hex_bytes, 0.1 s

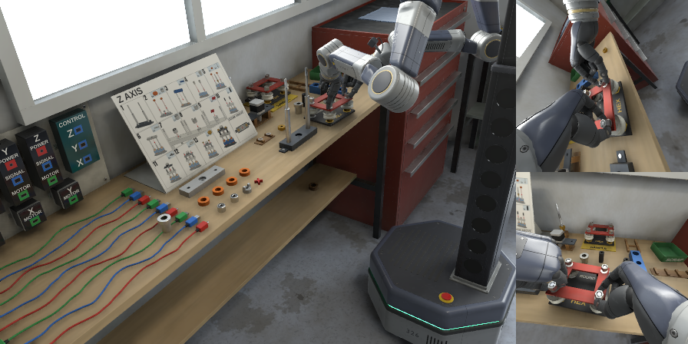R 265 618 1522, -41 85 -34, -63 0 77, 4, tips 13 33 124, 16 60 126, 7 44 66, -10 41 58, -21 41 53. L 192 618 1445, -22 97 9, -38 0 -93, 5, tips 16 -32 124, 16 -59 125, 6 -44 68, -10 -40 60, -21 -40 54. Base. Camera 698, -4 51 86, 100 8 0

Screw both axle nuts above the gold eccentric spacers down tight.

7FD7FF7FB7E87FD820FFF8008008008008008008018017EE8008008007F98107F48018087FF8007FF826FFF8008008008008008008017FF7EB8017F47E17FC7F07E7800800800
